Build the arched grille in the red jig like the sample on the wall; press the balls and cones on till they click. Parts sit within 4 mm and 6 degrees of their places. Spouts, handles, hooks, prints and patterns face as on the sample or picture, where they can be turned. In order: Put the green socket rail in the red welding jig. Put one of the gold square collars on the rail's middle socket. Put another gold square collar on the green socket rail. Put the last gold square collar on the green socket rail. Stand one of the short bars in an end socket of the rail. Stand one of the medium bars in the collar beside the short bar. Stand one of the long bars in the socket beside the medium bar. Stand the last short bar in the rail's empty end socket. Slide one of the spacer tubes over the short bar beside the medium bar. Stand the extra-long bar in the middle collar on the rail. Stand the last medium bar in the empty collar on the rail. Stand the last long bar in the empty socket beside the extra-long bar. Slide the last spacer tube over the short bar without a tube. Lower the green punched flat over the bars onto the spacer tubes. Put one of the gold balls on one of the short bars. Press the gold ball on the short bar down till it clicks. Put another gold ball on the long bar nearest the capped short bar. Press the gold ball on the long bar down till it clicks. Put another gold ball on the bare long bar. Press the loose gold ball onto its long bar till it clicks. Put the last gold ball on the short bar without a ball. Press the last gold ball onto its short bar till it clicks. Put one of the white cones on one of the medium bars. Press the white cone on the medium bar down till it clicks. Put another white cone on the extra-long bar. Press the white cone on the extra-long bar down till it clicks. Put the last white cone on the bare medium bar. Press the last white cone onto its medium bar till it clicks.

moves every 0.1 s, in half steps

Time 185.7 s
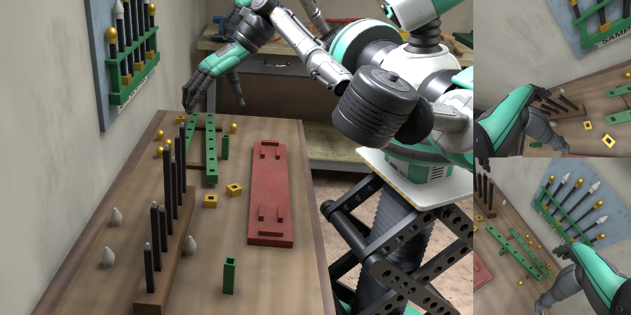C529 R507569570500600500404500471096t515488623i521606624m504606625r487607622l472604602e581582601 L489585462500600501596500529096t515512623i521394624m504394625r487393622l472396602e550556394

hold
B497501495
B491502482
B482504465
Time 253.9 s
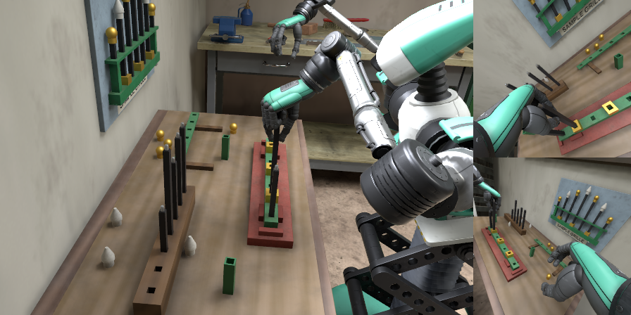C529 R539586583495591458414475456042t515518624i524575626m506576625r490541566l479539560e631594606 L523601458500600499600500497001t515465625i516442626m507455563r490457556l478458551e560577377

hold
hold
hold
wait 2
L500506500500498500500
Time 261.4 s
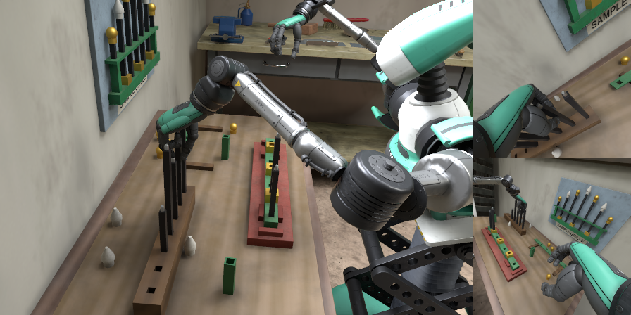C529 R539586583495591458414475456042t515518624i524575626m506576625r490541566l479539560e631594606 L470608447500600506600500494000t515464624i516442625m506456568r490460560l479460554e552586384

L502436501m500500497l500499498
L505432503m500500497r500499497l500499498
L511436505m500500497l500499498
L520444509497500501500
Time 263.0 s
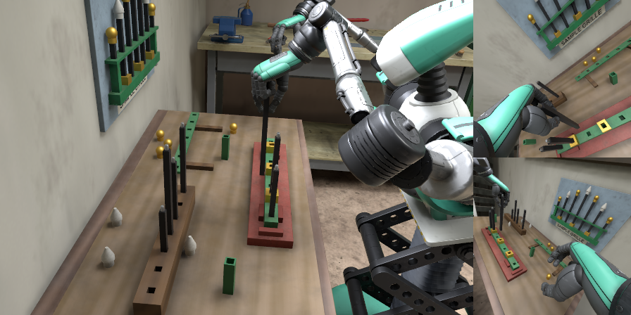C529 R539586583495591458414475456042t515518624i524575626m506576625r490541566l479539560e631594606 L519589471499600499600500497001t515464624i516442626m506455563r490457556l478458551e554570390

L548500525e509468513
L532508517498500499500e510474507
L520520509
L509528504
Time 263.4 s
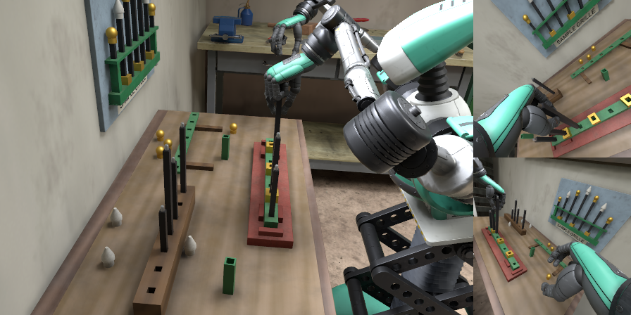C529 R539586583495591458414475456042t515518624i524575626m506576625r490541566l479539560e631594606 L525592474500600498600500497001t515464624i516442626m506455563r490457556l478458551e555565392

L504530502
L500524500
L500516500
L500508500
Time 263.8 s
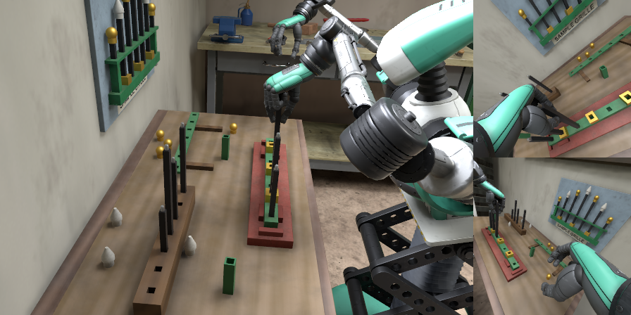C529 R539586583495591458414475456042t515518624i524575626m506576625r490541566l479539560e631594606 L525597474500600498600500497001t515464624i516442626m506455563r490457556l478458551e554568391

hold
hold
hold
hold
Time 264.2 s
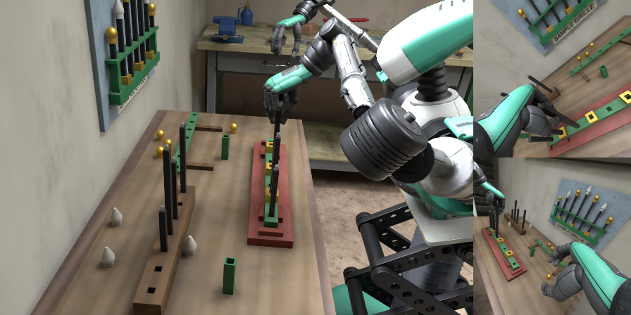C529 R539586583495591458414475456042t515518624i524575626m506576625r490541566l479539560e631594606 L525597474500600498600500497001t515464624i516442626m506455563r490457556l478458551e554568391

hold
hold
L500500500
hold
L498502499
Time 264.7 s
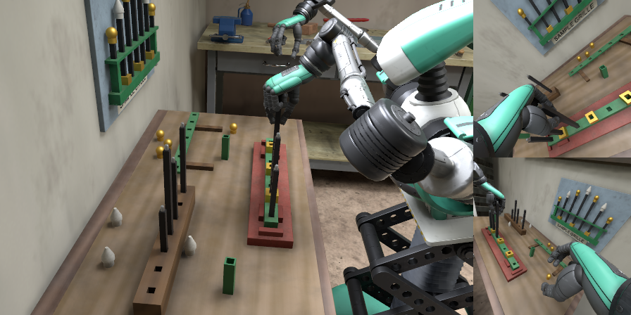C529 R539586583495591458414475456042t515518624i524575626m506576625r490541566l479539560e631594606 L525598474500600498600500497001t515464624i516442626m506455563r490457556l478458551e554568391

hold
L498500499
L498500499
L498506499
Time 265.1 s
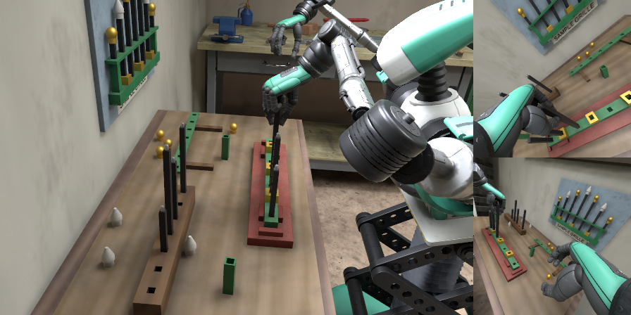C529 R539586583495591458414475456042t515518624i524575626m506576625r490541566l479539560e631594606 L524598474500600498600500497001t515464624i516442626m506455563r490457556l478458551e554568391

L501512498
hold
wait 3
L500498500
hold
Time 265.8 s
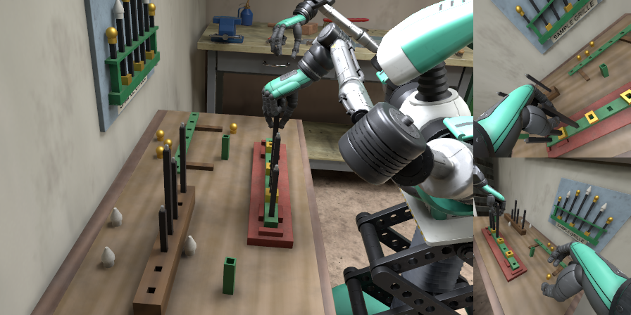C529 R539586583495591458414475456042t515518624i524575626m506576625r490541566l479539560e631594606 L524600474500600498600500497001t515464624i516442626m506455563r490457556l478458551e554569390

hold
hold
L502502496502500501500
L504510491506500501500
L504514486508502502500
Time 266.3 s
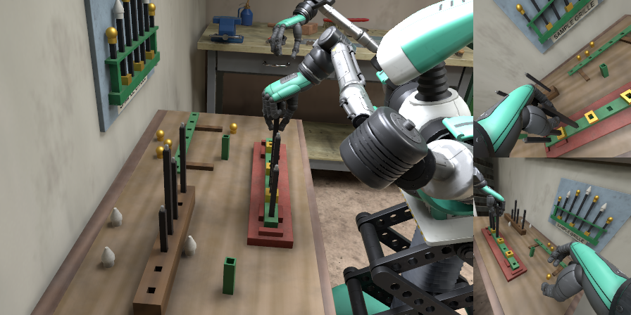C529 R539586583495591458414475456042t515518624i524575626m506576625r490541566l479539560e631594606 L525602473500600500600500497001t515464624i516442626m506455563r490457556l478458551e554570389

L505516485508502502500
L504514486508502502500
L502514490t501494498i501506498
L503508495504500502500t500498499i500502499
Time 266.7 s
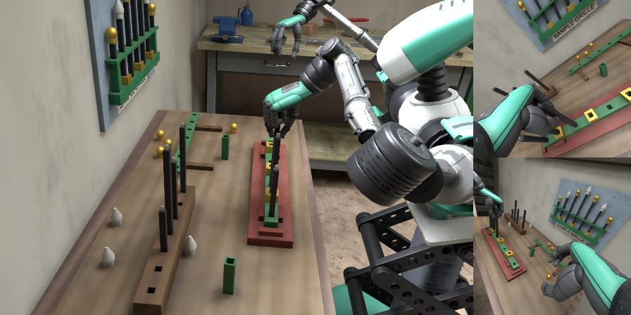C529 R539586583495591458414475456042t515518624i524575626m506576625r490541566l479539560e631594606 L525605470499600505600502496001t515464624i516442626m506455563r490457556l478458551e556574383

L501504498t500501500i500499500
Lt500501500i500499500
Lt500502500i500498500
Lt500502500i500498500
L500498500t500506500i499494500m500500502r500501501l500501501
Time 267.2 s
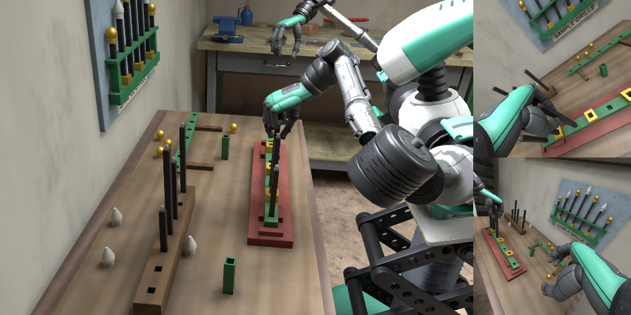C529 R539586583495591458414475456042t515518624i524575626m506576625r490541566l479539560e631594606 L525605470498600506600502496005t515467624i516439626m506455563r490457556l478458551e556574383

L502484501i499494500m500499504r500501502l500500503
L503464499m500501507r500502506l500501504
L503444499t500502500m500500504r500501504l501502506e507474510
L500430500m500502505r500502506e508468511
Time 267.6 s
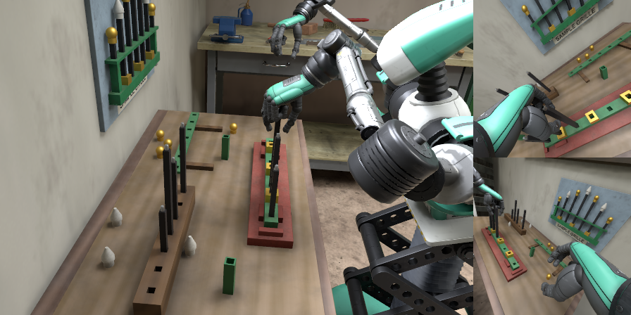C529 R539586583495591458414475456042t515518624i524575626m506576625r490541566l479539560e631594606 L525599470498600506600502496012t515472624i515433626m506456569r490459560l478459555e557572384

L500426500m500501504r500501505l501500502
L499432497i500501500l501500502
L491448482m500500502
L478466461m500500502r500500501
